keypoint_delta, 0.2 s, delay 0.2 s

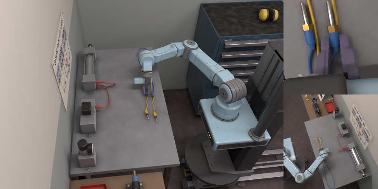R 56 1127 1068, 5 82 -57, -100 -1 -10, 13. Camera 1143, 1 73 68, 100 -2 0

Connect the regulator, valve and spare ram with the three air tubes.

R501465502478503503502503507
